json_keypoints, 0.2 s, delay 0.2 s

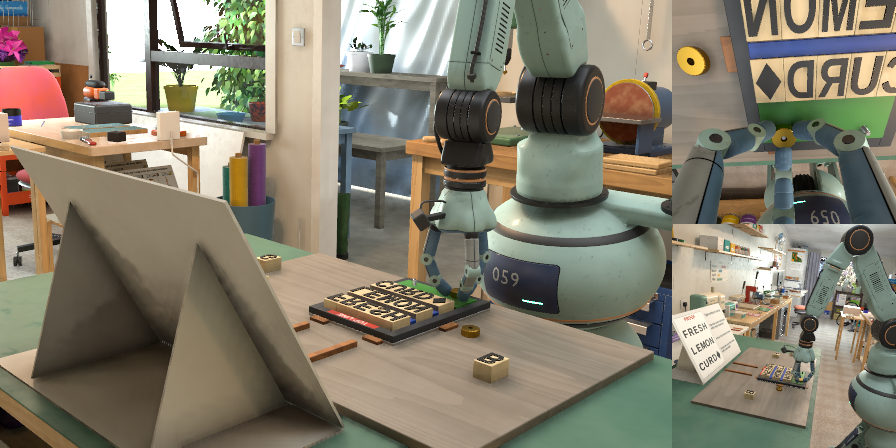R 303 46 43, 0 0 -100, -56 -83 0, 20, tips 0 -18 146, 15 9 146, -16 9 146. Base. Camera 1264 735 412, -69 -68 -23, -70 71 2
{"arm": {"points": [303.6, 45.4, 162.9, 314.7, 62.1, 42.9, 292.1, 29.0, 42.9], "thumb": [0.0, -18.2, 146.0], "index": [15.4, 9.4, 146.1], "middle": [-15.8, 8.6, 146.1]}, "base": [0.0, 0.0, 0.000]}

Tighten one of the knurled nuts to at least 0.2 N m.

{"arm": {"points": [303.1, 46.1, 164.0, 321.6, 53.6, 44.0, 285.2, 37.4, 44.0], "thumb": [0.0, -19.2, 146.0], "index": [16.5, 10.4, 146.2], "middle": [-16.8, 9.7, 146.0]}}
